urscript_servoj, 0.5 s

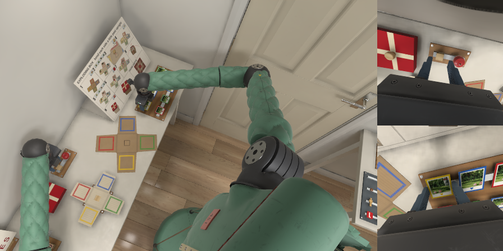R joints 22 60 -42 104 58 -81 24, 644 -463 827, 0 0 -100, 14 -99 0, 55. L joints 47 20 -61 85 49 -96 60, 800 18 872, 0 1 -100, 13 -99 -1, 38. Torso joints 848. Base. Camera 270 60 2076, 9 -39 -92, -87 -48 12
servoj([0.3784, 1.0412, -0.7343, 1.8072, 1.0145, -1.4211, 0.4248]) # right
rq_move(126) # right
servoj([0.8289, 0.3526, -1.0646, 1.4890, 0.8579, -1.6691, 1.0502]) # left
rq_move(167) # left
set_torso([0.848])
set_base([0.000, 0.000, 0.0000])

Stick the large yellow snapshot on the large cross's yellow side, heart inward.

servoj([0.4090, 1.0614, -0.7470, 1.8630, 1.0383, -1.4553, 0.3042]) # right
rq_move(133) # right
servoj([0.8288, 0.3531, -1.0644, 1.4901, 0.8581, -1.6694, 1.0505]) # left
set_base([0.000, 0.000, -0.0003])
